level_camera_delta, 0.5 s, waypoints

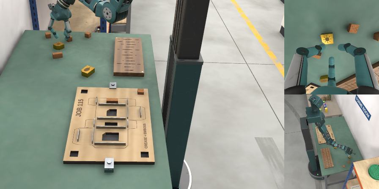R -348 777 1530, 0 100 0, 97 0 25, 41, tips 0 -29 153, 25 15 152, -25 14 152. Base. Camera 853, 4 59 81, 100 -6 0

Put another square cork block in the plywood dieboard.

R511517591501514500500t500501499i500500500m500500500 B500500500
